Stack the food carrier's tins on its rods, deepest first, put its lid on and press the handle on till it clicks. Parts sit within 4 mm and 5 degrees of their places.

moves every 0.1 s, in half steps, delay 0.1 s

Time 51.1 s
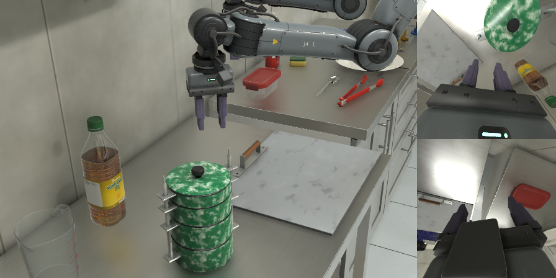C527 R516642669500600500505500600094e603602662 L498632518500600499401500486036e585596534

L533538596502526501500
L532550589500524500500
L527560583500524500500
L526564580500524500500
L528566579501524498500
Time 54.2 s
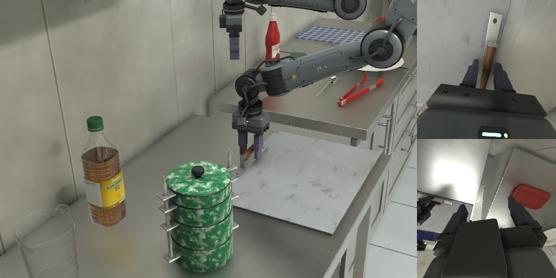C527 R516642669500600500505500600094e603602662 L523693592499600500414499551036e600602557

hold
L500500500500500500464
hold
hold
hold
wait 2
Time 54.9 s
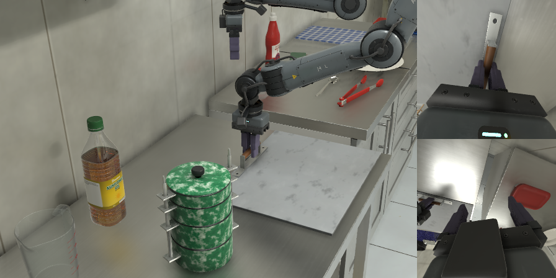C527 R516642669500600500505500600094e603602662 L523693592499600500414499551015e600602557

L500486500
L499462497500502500500
L494438485500504500500
L489422469500506500500
L484418454501508498500
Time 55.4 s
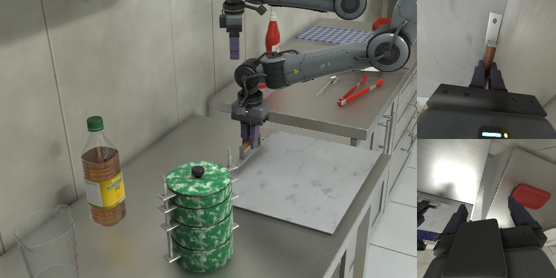C527 R516642669500600500505500600094e603602662 L523683589499600500415499552015e603604555

L479420438499508497500
L473422428498510499500
L474424426500510500500
L474424426500510500500
L473424428500510500500
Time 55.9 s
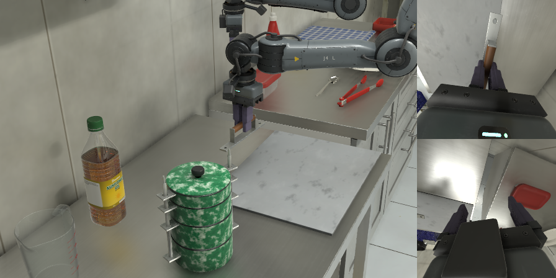C527 R516642669500600500505500600094e603602662 L516658569499600500421499561015e604605550

L472424427500508500500
L472424425498508499500
L473428423498510499500
L472434421500510500500e463486484
L469442416501510498500
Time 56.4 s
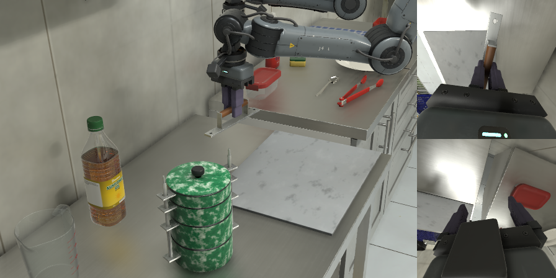C527 R516642669500600500505500600094e603602662 L509640550499600500426499567015e599603549

L467450409498510499500
L465466404498508499500
L464484399500508500500
L463494397499510502500
L465498396499510502500
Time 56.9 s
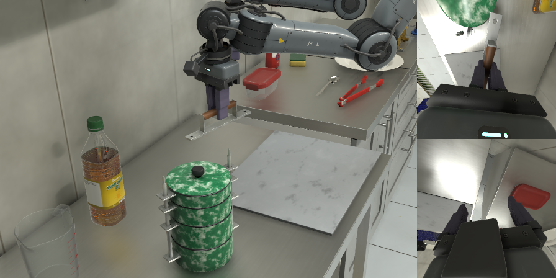C527 R516642669500600500505500600094e603602662 L500631524500600501432500573015e587597542

L465498398500510500500
L464498399500508500500
L468498411499506502500
L477498431499504502500
L485500455
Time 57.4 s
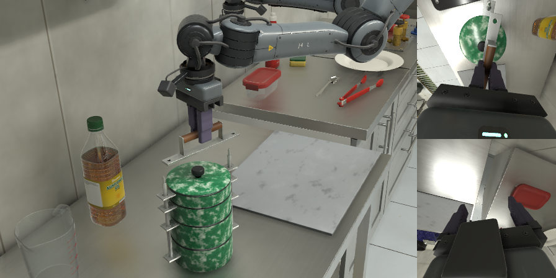C527 R516642669500600500505500600094e603602662 L491631497500600501438499579015e576587527

L490500473
L496500488
L497498495
hold
hold
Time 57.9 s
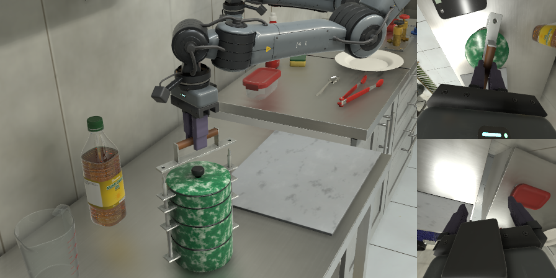C527 R516642669500600500505500600094e603602662 L489631492500600501438499579015e573583522

hold
L499502502
L499504502
L500506500
L500508500
L500510500
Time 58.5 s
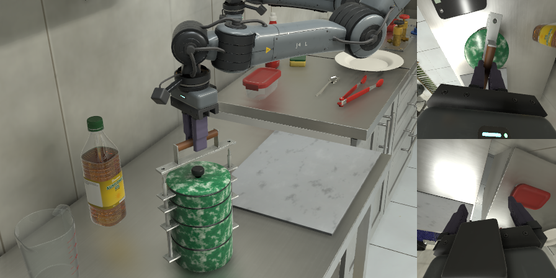C527 R516642669500600500505500600094e603602662 L489632492500600501438500579015e573583522

L500508500
L500508500
L498508499
L500508500
L500508500
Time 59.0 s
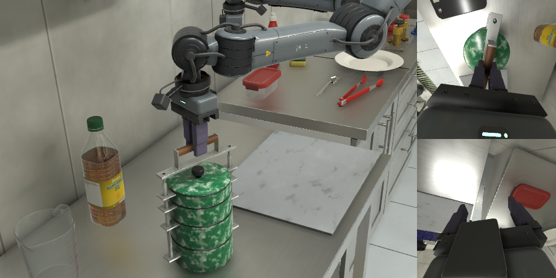C527 R516642669500600500505500600094e603602662 L489635492500600501438500579015e574583521

L500508500
L500510500
L500510500502500501500
L500508500
L500508500
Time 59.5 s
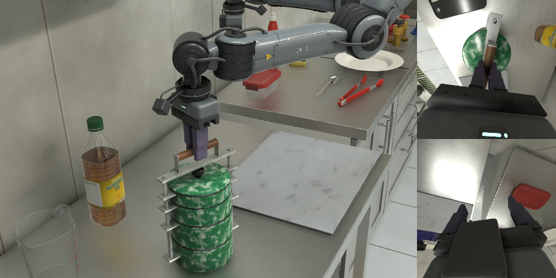C527 R516642669500600500505500600094e603602662 L489637492499600501438499579015e574583521

L502508501
L502508501
L504512501
L504514501
L505518504
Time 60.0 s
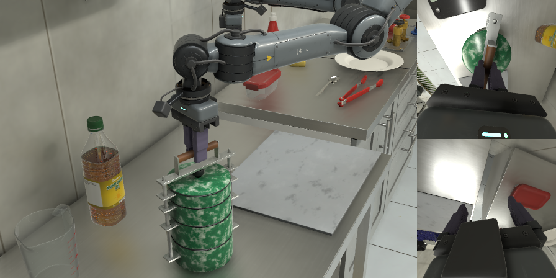C527 R516642669500600500505500600094e603602662 L489638492499600501438499579015e574583521

L505522504
L507526504
L509530503
L501500503
hold
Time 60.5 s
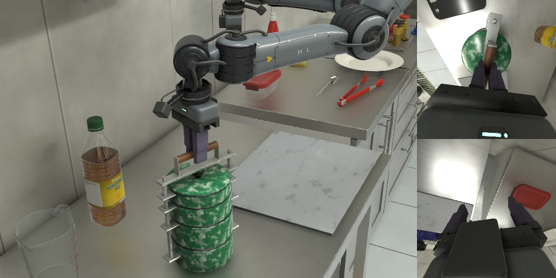C527 R516642669500600500505500600094e603602662 L489638492499600501438499579015e574584521

hold
hold
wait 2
L500496500
L500494500
hold
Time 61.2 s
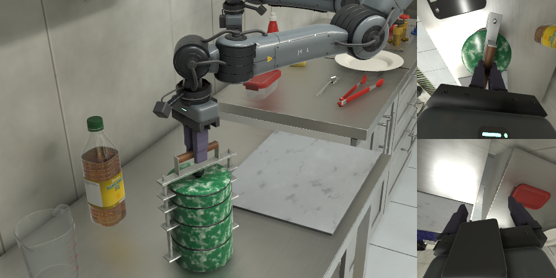C527 R516642669500600500505500600094e603602662 L489638492499600501438499579015e574583521

hold
L500498500500500500500
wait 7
L500498500500500500521
L500500500
hold
hold
hold
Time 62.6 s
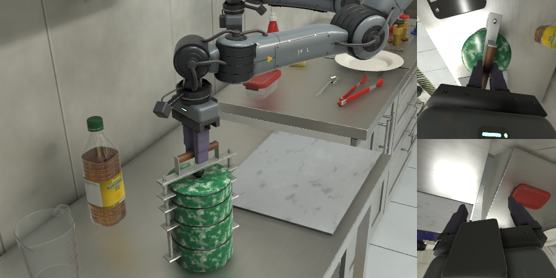C527 R516642669500600500505500600094e603602662 L489638492499600501438499579027e574583521

hold
L500500500
L500486500
L500466500
L500450500
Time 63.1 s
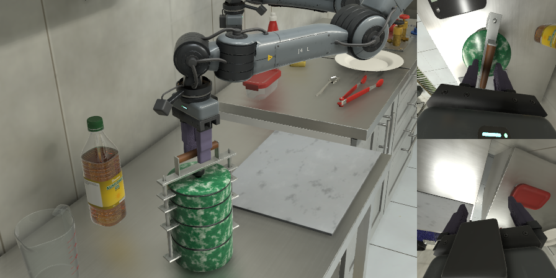C527 R516642669500600500505500600094e603602662 L489636492499600501438499579036e574583521

L502440501
L513446506
L530458512
L540476513
L534490511
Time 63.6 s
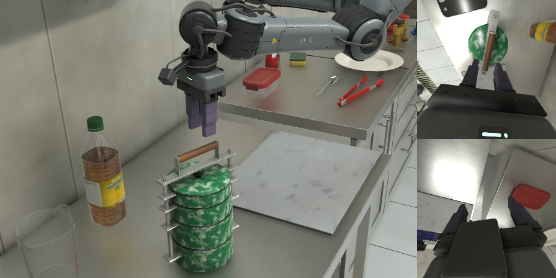C527 R516642669500600500505500600094e603602662 L494622494498600501438498579036e575585525

L523496508
L515498505
L509498503
L504500501
hold
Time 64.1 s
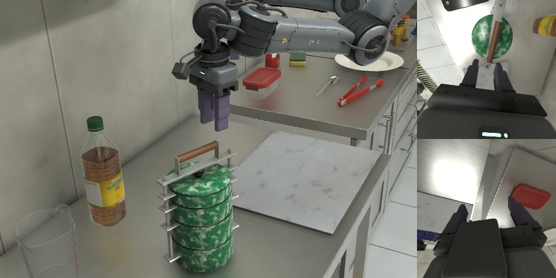C527 R516642669500600500505500600094e603602662 L499621495499600501438499579036e578589530

hold
hold
hold
hold
hold
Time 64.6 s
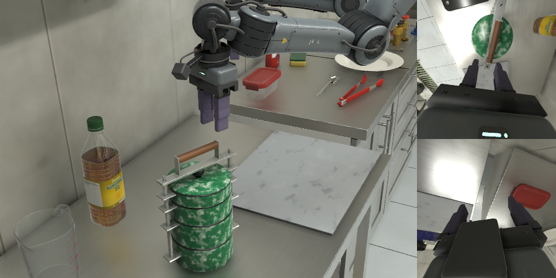C527 R516642669500600500505500600094e603602662 L499621495499600501438499579036e578589530

hold
hold
hold
hold
hold
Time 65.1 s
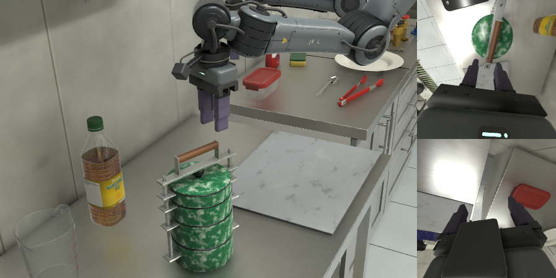C527 R516642669500600500505500600094e603602662 L499621495499600501438499579036e578589530

done
